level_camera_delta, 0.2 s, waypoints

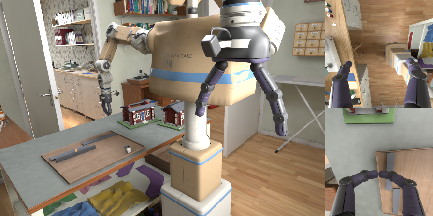R -366 436 1319, -11 98 14, 58 18 -79, 0, tips 0 -9 130, 0 7 131. L 119 137 364, 0 100 0, -71 0 70, 126, tips 0 75 146, 0 -74 147. Base. Camera 575, -2 30 95, 100 5 0

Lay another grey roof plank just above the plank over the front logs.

R498513495498499499535t500483501i500519499 L500500500 B500500500
